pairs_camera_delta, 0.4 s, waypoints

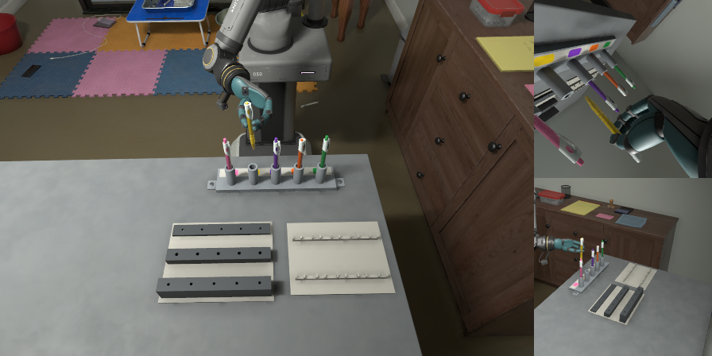R -31 -108 649, -14 78 -61, 99 10 -10, 6, tips 13 29 104, 20 48 105, 5 47 105. Base. Camera 602, -2 -62 -79

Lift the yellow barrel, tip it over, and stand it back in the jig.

position x=+0 y=-3 z=+15 rotation rx=+0.5 ry=+0.3 rz=-0.2 grip=-6 thumb thumb_x=+1 thumb_y=+7 thumb_z=-2 index index_x=+0 index_y=-3 index_z=-1 middle middle_x=+0 middle_y=-3 middle_z=-1 | base forward=-1 left=+0 turn_left=+0.0
